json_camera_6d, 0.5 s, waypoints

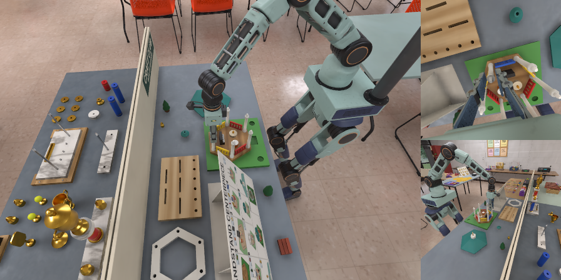R 12 -19 938, 3 57 82, -8 -81 57, 26. Base. Camera 1659, -2 -58 -82
{"arm": {"position": [0.012, -0.019, 0.938], "rotation": [-0.997, 0.080, -0.024, -0.079, -0.815, 0.574], "gripper": 0.026}, "base": [0.000, 0.000, 0.000]}

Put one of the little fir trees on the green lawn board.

{"arm": {"position": [0.011, -0.032, 0.920], "rotation": [-0.997, 0.079, -0.025, -0.079, -0.815, 0.575], "gripper": 0.028}, "base": [0.000, 0.001, 0.000]}
